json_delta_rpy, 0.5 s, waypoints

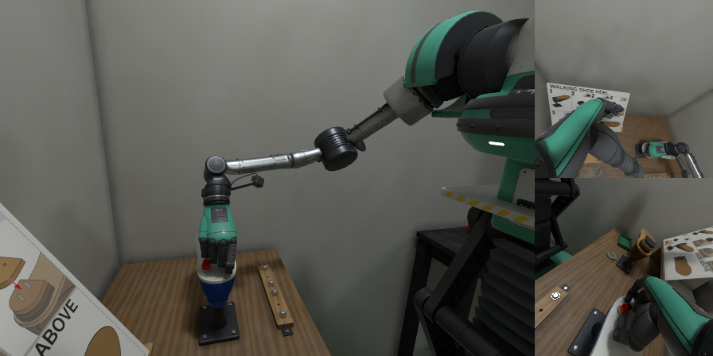R 479 -246 167, 0 -1 -100, -2 100 -1, 13, tips 17 28 106, 17 67 108, 7 44 67, -10 39 60, -21 39 54. L 498 30 646, -4 -73 -68, -93 -23 29, 96, tips 15 12 123, 21 -106 124, 4 -106 125, -13 -107 122, -28 -104 102. Base. Camera 514 262 494, -23 -94 -24, -97 23 2

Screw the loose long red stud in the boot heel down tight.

{"right": {"position": {"x": -0.6, "y": 3.5, "z": 2.0}, "rotation": {"roll": 0.1, "pitch": 0.3, "yaw": 54.8}, "grip": 0.05, "thumb": {"thumb_x": 1.0, "thumb_y": 5.0, "thumb_z": 0.0}, "index": {"index_x": 0.9, "index_y": -4.7, "index_z": 0.1}, "middle": {"middle_x": -0.5, "middle_y": -0.1, "middle_z": 6.3}, "ring": {"ring_x": 0.0, "ring_y": 0.9, "ring_z": 6.1}, "little": {"little_x": -0.2, "little_y": -0.1, "little_z": 5.4}}, "left": {"position": {"x": -0.3, "y": 0.3, "z": 0.2}, "rotation": {"roll": -0.1, "pitch": 0.0, "yaw": -0.1}}}
